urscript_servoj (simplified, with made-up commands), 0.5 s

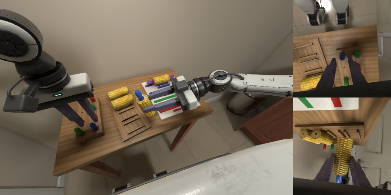R joints 87 77 -104 127 -29 30 100, 375 -83 114, 14 93 -34, -99 15 0, 42. L joints 127 35 -115 118 117 -75 79, 366 129 109, 0 -1 -100, -11 99 0, 34. Torso joints 275. Base. Head -16 49. Camera 146 -21 422, 64 -18 -75, -27 -96 0
right: servoj([1.5235, 1.3406, -1.8065, 2.2156, -0.5050, 0.5154, 1.7447])
right: rq_move(171)
left: servoj([2.2230, 0.6146, -2.0002, 2.0676, 2.0342, -1.3166, 1.3852])
left: rq_move(186)
set_torso([0.275])
set_base([0.000, 0.000, 0.0000])
set_head([-0.2716, 0.8480])

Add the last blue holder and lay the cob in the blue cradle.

right: servoj([1.4922, 1.3435, -1.7710, 2.2169, -0.5180, 0.5177, 1.5995])
right: rq_move(176)
left: servoj([2.1997, 0.6107, -2.0139, 2.0767, 2.0043, -1.2943, 1.3976])
set_base([0.000, 0.000, -0.0002])
